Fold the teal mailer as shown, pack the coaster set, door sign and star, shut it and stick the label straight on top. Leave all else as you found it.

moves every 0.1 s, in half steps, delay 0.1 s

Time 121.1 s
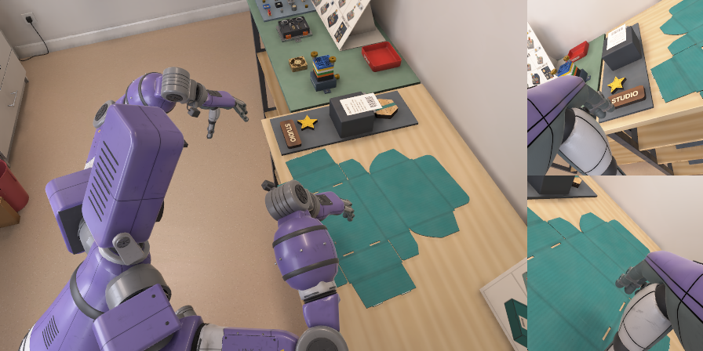C551 R517723395500600500584500554096t515488623i521606624m504606625r487607622e510702312 L455713475500600500416500446096t515512623i521394624m504394625r488393622e373705480

hold
R500494500 L500494500
R500478500e498486501 L499478498e518504500
R500460500e496470502 L499460498e528500497
R500450500e494458501 L500452500e527490495
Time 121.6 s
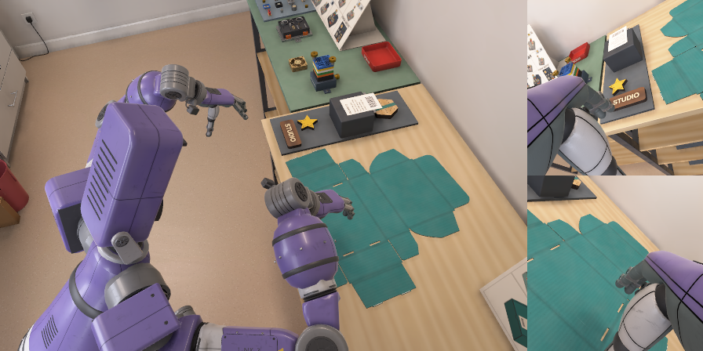C551 R517720395500600500584500554096t515488623i521606624m504606625r487607622e510701312 L455710475500600500416500446096t515512623i521394624m504394625r488393622e375705480

R500452500e494456501 L500452500500500500500e524482494
R500462500e495462498 L500462500e517482493
R500478500e496474497 L501478502e517492493
R500498500 Le512504496
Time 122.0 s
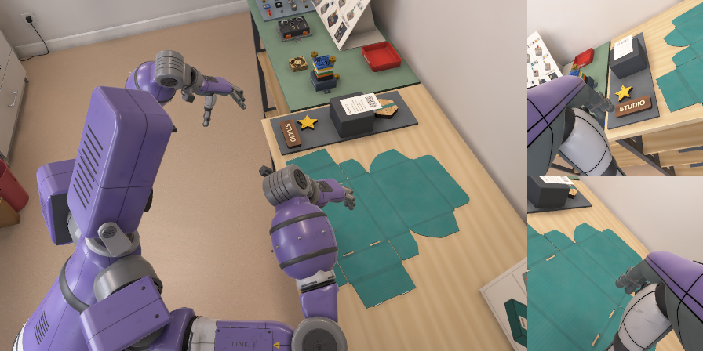C551 R517710395500600500584500554096t515488623i521606624m504606625r487607622e509692312 L455700475501600500416501446096t515512623i521394624m504394625r488393622e380702479

hold
L500500500
hold
hold
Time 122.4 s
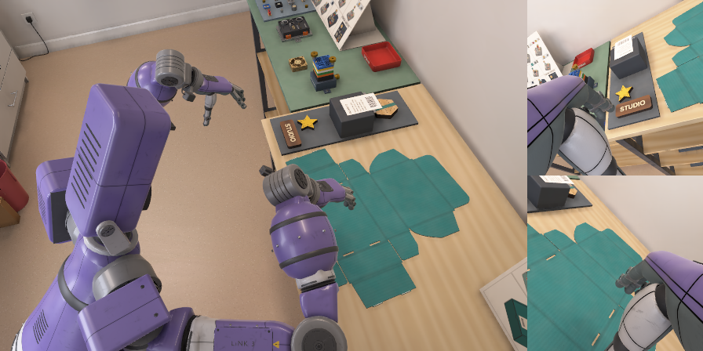C551 R517711395500600500584500554096t515488623i521606624m504606625r487607622e508691312 L455700475500600500416500446096t515512623i521394624m504394625r488393622e381702478

hold
R498500501501500502500
R492504502501498506500
R485510501501498511500
R479516502501496515500e500502491
R472518503503496519500e499498489
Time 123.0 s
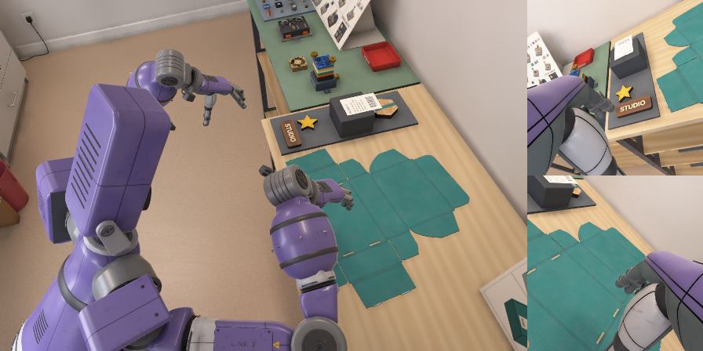C551 R516712395496600501584503555096t515488623i521606624m504606625r487607622e508691312 L455700475500600500416500446096t515512623i521394624m504394625r488393622e381702478

R465520503504496525500e499502489
R456522503505496531500e499506485
R451522501507496535500e498508483
R444518501507496539500e497506486
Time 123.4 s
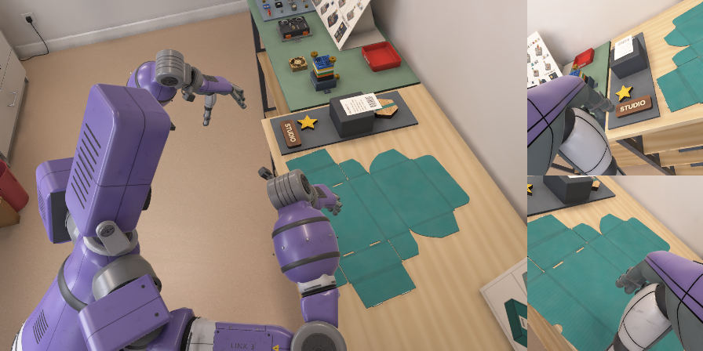C551 R508716396478598503580516558096t515488623i521606624m504606625r487607622e508692310 L455700475500600500416500446096t515512623i521394624m504394625r488393622e381702478

R436516500506498545500e498506479
R431512498507500551500e497504477
R427504498508502557500e496506475
R424494497508506562500e495508478
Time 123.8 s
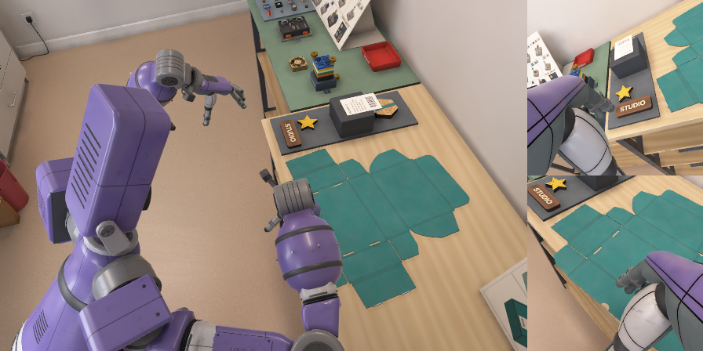C551 R495719396453588507573534560096t515488623i521606624m504606625r487607622e507693306 L455700475500600500416500446096t515512623i521394624m504394625r488393622e381702478

R425482499508508566500e494508476
R428470500505512570500e494508476
R434458499504516575500e493506474
R444448501502520580500e491508471
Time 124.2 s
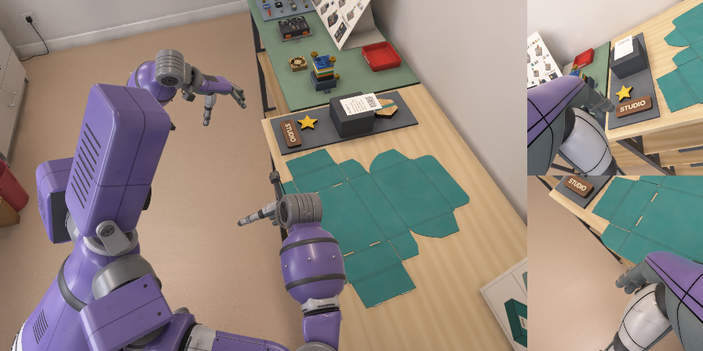C551 R476714396416553515550563559096t515488623i521606624m504606625r487607622e506694301 L455700475500600500416500446096t515512623i521394624m504394625r488393622e381702478

R459436504501524583500e490508469
R476430506498526585500e489510467
R494426510495530589500e489508472
R516424512492532591500e489506470
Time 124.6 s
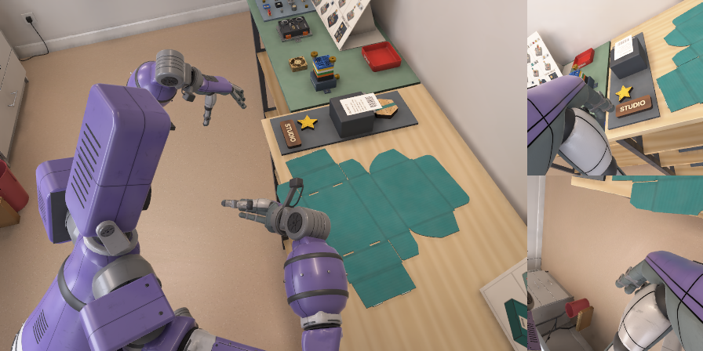C551 R466700398405497531515583554096t515488623i521606624m504606625r487607622e504696295 L455700475500600500416500446096t515512623i521394624m504394625r488393622e381702478

R537428514488536597500e487506466
R560436515485538599500e486508469
R581450516480538599500e486508469
R600462517478540603500e486506469
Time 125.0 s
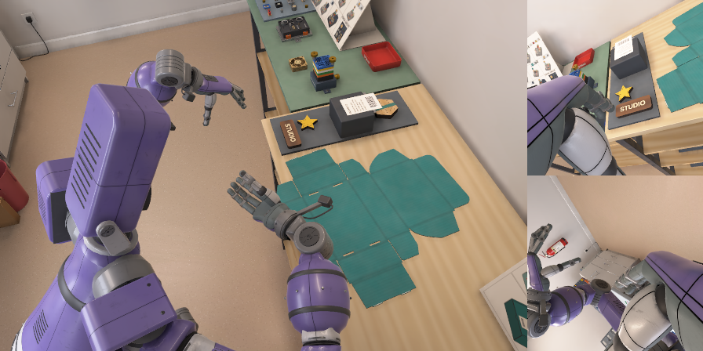C551 R474682402437444555470582549096t515488623i521606624m504606625r487607622e502697288 L455700475500600500416500446096t515512623i521394624m504394625r488393622e381702478

R610480516476540603500e488504477
R620496513474540609500e489502479
R625512509474538613500e491502482
R617528503472534614500
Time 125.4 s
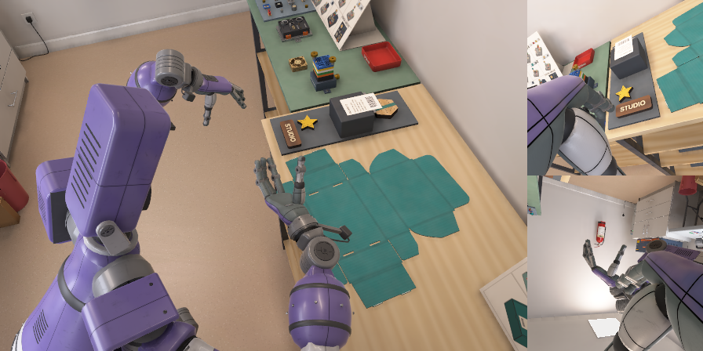C551 R500677406507434575431551552096t515488623i521606624m504606625r487607622e499698283 L455700475500600500416500446096t515512623i521394624m504394625r488393622e381702478

R608540499473532619500
R590550495474528622500
R566558492476524621500
R544562488476522621500e501504502
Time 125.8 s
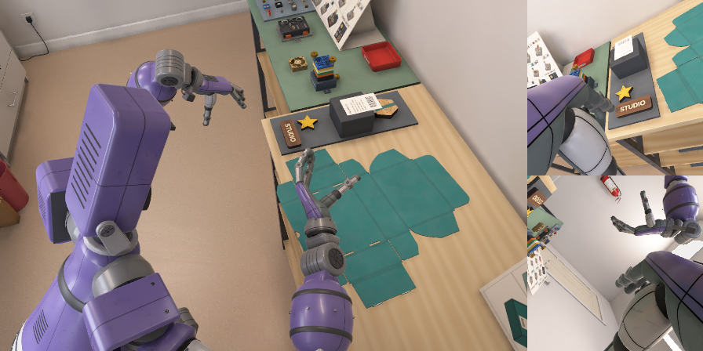C551 R525687406564483575423496564096t515488623i521606624m504606625r487607622e498698281 L455700475500600500416500446096t515512623i521394624m504394625r488393622e381702478

R519562485477520619500
R494560480477516610500
R478552475473512603500e501500502
R465538473471508586500e503502505
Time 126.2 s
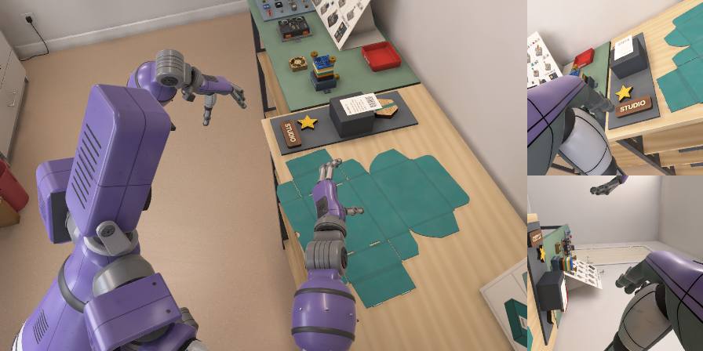C551 R530703402558552562458454578096t515488623i521606624m504606625r487607622e498699282 L455700475500600500416500446096t515512623i521394624m504394625r488393622e382702478

R459528470470502571500e503502505
R458518463470498554500e501500502
R459510461471494540500e501498502
R461504460472490528500e502498504
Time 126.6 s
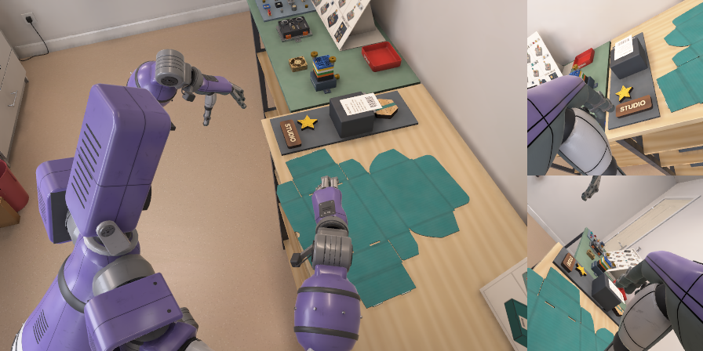C551 R520711395522586546485457589096t515488623i521606624m504606625r487607622e499699283 L455700475500600500416500446096t515512623i521394624m504394625r488393622e381702478

R465498460475486522500e502498504
R470494461479486516500e502498504
R475494461481484510500e502498504
R479494466483484507500e502498504
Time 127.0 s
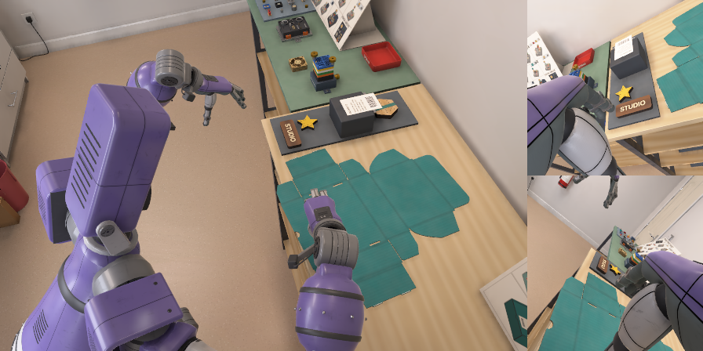C551 R512711386503595530483470594096t515488623i521606624m504606625r487607622e499698283 L455700475500600500416500446096t515512623i521394624m504394625r488393622e381702478

R481492469487486505500e502498504
R484492474488488504500
R488494477490490503500
R491496482494492501500
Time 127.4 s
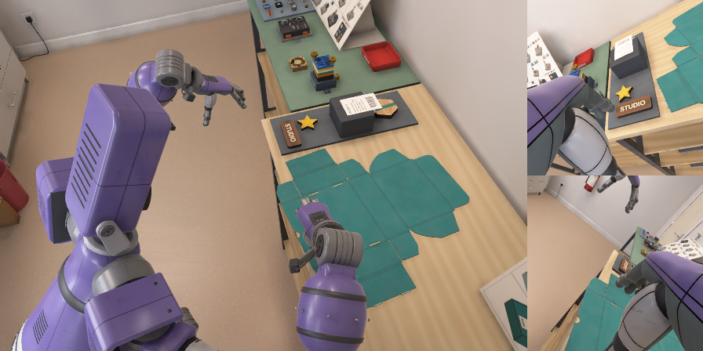C551 R508710379496598520474480594096t515488623i521606624m504606625r487607622e499698283 L455700475500600500416500446096t515512623i521394624m504394625r488393622e381702478

R494496489496494500500
R497498495
hold
hold
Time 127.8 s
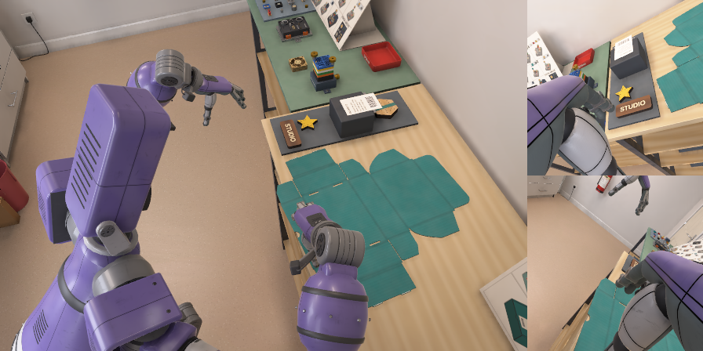C551 R506709376495598517470483594096t515488623i521606624m504606625r487607622e499697283 L455700475500600500416500446096t515512623i521394624m504394625r488393622e381702478

hold
B502501497
B512506485
B527512467
L506504506 B541517451
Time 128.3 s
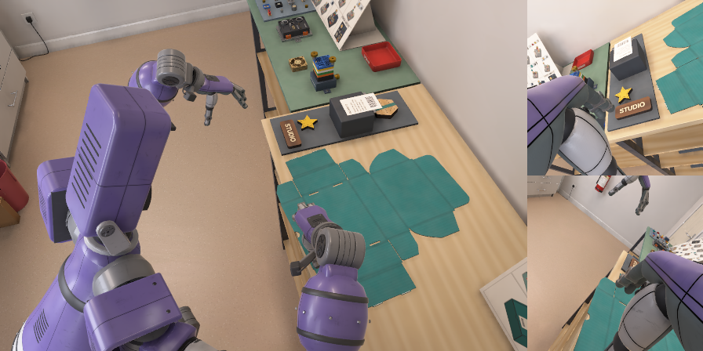C551 R507708375496598517472482594096t515488623i521606624m504606625r487607622e499697283 L458700475501600500415501448096t515512623i521394624m504394625r488393622e384702480

B547519445
B544518447
B536515455
B521509474
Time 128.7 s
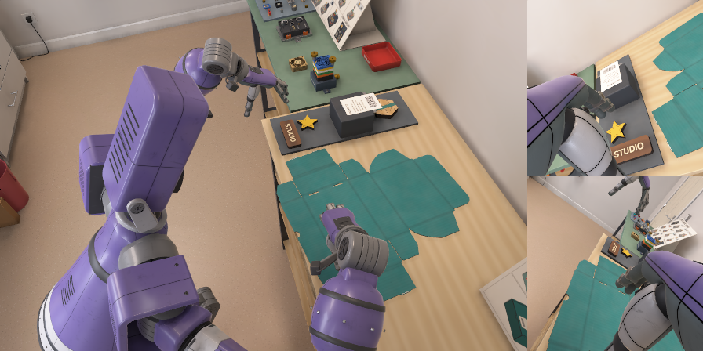C551 R522709373498599517486483598096t515488623i521606624m504606625r487607622e499697283 L489700480500600500408500461096t515512623i521394624m504394625r488393622e416702495

hold
hold
hold
hold
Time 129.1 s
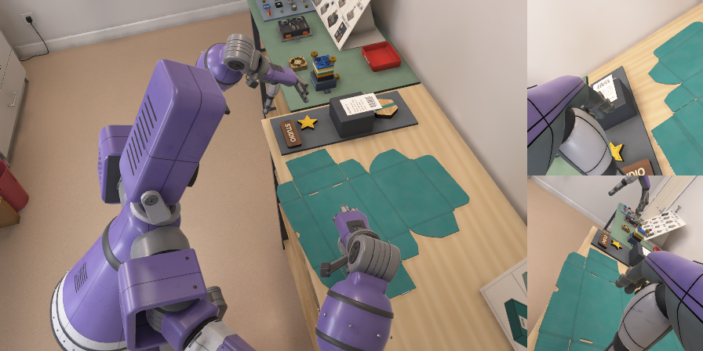C551 R526709372499598517491483598096t515488623i521606624m504606625r487607622e499697282 L498700480500600500406500465096t515512623i521394624m504394625r488393622e426702498

hold
hold
hold
hold
